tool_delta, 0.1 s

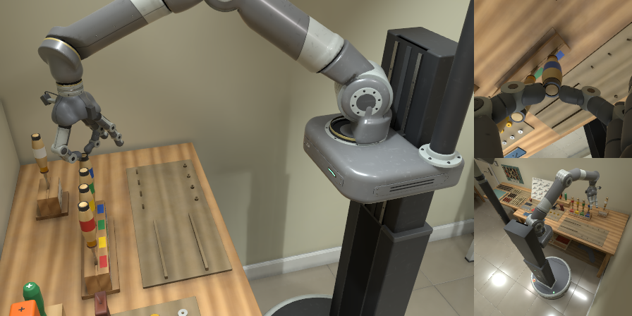R -390 615 981, -1 100 0, 49 1 87, 15, tips 0 -21 159, 30 107 171, 0 17 160, -30 101 173. Base. Camera 1721, 1 54 84, 100 -1 0

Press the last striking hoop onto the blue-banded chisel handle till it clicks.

R500500509500500500485t500525483i500502499m500464473r500495502 B500500500
